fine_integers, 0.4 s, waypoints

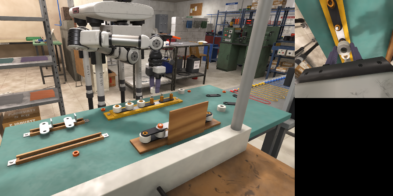R 580 -51 99, 1 0 -100, 100 -9 1, 39. Base. Camera 1245 -577 399, -75 54 -38, 58 81 2
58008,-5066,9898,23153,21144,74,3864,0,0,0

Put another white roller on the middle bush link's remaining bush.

57136,-5908,9278,23116,21308,-17,2867,6,-14,0
